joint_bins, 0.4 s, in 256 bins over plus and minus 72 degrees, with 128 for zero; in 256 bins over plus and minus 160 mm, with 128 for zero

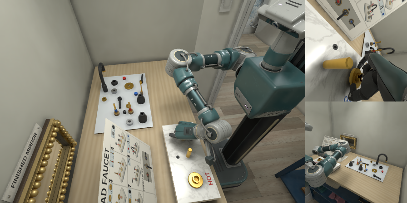R joints 99 -7 -103 103 77 -114 113, 395 96 60, -14 -43 -89, 96 -26 -2, 30, tips 16 17 110, 15 78 111, 6 45 63, -10 43 56, -22 42 51. Torso joints 577. Base. Camera 566 456 717, -7 -67 -74, -99 12 -2

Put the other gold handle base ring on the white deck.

127 128 128 128 127 128 128 40 128 127 128 128 128 128 128 128 128 128 128 128 128 128 128 129 128 128 128
